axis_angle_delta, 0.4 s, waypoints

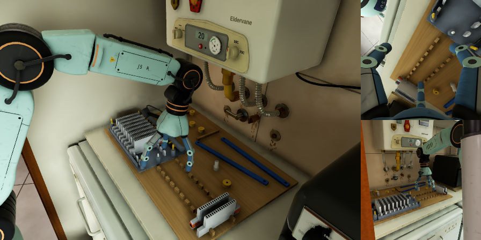R 408 -53 106, -24 0 -97, 97 2 -24, 129, tips 0 -73 146, 62 36 147, -63 36 147. Base. Camera 119 -526 580, 50 69 -53, 82 -58 1

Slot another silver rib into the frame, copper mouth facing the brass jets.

position: 1.0 -6.3 -0.2; rotation: -0.01 0.01 -1.00 43.2; gripper: 12.8; thumb: 0.0 0.0 0.0; index: 0.0 0.1 0.0; middle: 0.0 0.0 0.0
base: 0.0 -0.1 0.0
